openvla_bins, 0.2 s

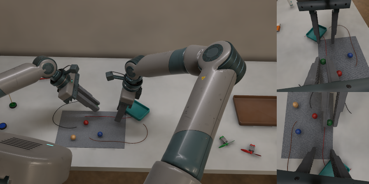R -75 84 1331, -28 65 71, 12 -71 70, 46. L -167 54 1325, 61 55 57, 2 71 -71, 18. Camera 1042, 2 -70 -71

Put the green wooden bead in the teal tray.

145 112 109 128 128 128 172 160 124 130 129 128 124 0
